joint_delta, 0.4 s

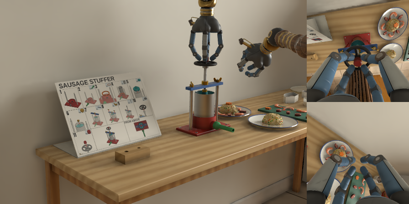R joints 76 -20 -35 109 7 -42 60, 582 -500 248, 70 -37 -61, -41 -91 8, 28, tips 0 -24 179, 24 0 179, 0 24 179, -23 0 179. L joints -4 77 -108 72 83 -69 -163, 625 -202 332, 0 0 -100, 47 -88 0, 34, tips 0 26 179, 28 0 179, 0 -27 179, -27 0 179. Torso joints 662. Base. Camera -421 1427 591, 62 -75 -24, -77 -64 0

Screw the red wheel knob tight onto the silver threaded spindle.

R500500500501500499500499t500500500m500500500r500500500 L517422612501392416907501t500500500i500500499m500500500r500500500 T499 B500500500
